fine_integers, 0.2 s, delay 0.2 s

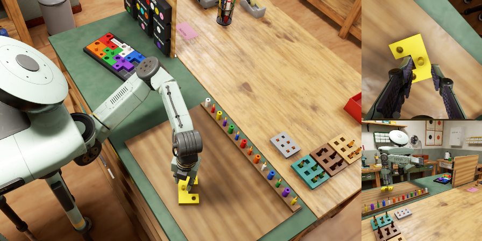R 470 -298 988, 0 1 -100, -64 77 1, 33. Base. Camera 130 -726 2079, 35 48 -81, 84 -54 4
46983,-29835,98836,-10653,29516,131,3296,0,0,0

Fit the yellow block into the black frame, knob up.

47029,-30054,98536,-10722,29534,6,3298,-20,18,1
